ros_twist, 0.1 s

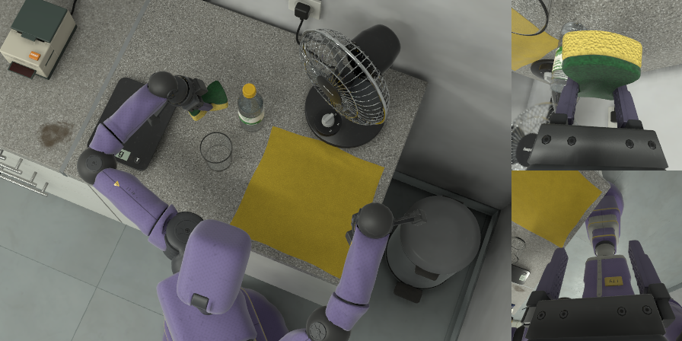R 378 4 1207, 0 0 -100, 0 -100 0, 68. L 201 486 1033, 44 2 -90, -5 100 0, 37. Camera 104 -212 2708, 8 28 -96, 92 -38 -3

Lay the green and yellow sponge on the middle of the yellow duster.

right_twist: {linear: {x: 0.000, y: 0.000, z: 0.000}, angular: {x: 0.00, y: 0.00, z: 0.00}}
right_gripper: {position: 0.068}
left_twist: {linear: {x: 0.025, y: -0.218, z: 0.106}, angular: {x: 0.00, y: -0.01, z: -0.74}}
left_gripper: {position: 0.033}
